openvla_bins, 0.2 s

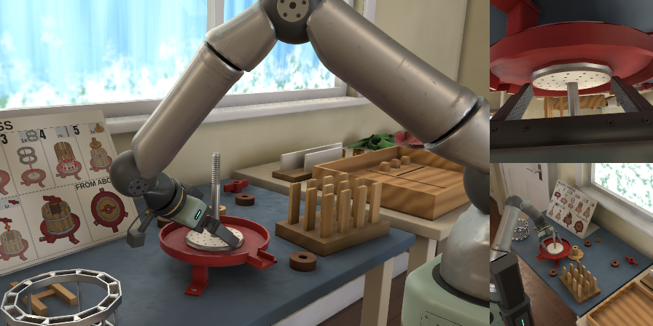R -66 132 970, 51 52 68, -71 -19 68, 110. Base. Camera 434, 3 -97 -23

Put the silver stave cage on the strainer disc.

124 124 122 125 131 131 255 128 128 128
